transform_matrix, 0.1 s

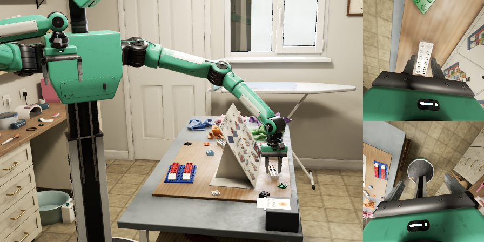R 405 -130 1347, 0 0 -100, 0 -100 0, 110. L 532 712 876, 0 0 -100, -44 -90 1, 42. Base. Camera 1979 -308 1604, -89 36 -27, 39 92 -3
right matrix: 1.000 0.000 -0.003 0.405 0.000 -1.000 -0.001 -0.130 -0.003 0.001 -1.000 1.347; gripper: 0.110
left matrix: 0.897 -0.441 -0.004 0.532 -0.441 -0.897 -0.004 0.712 -0.002 0.006 -1.000 0.876; gripper: 0.042
base: 0.000 0.000 0.000

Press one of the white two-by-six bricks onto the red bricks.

right matrix: 1.000 0.001 -0.001 0.404 0.001 -1.000 0.000 -0.130 -0.001 0.000 -1.000 1.347
left matrix: 0.897 -0.441 -0.002 0.532 -0.441 -0.897 -0.002 0.712 -0.001 0.003 -1.000 0.872
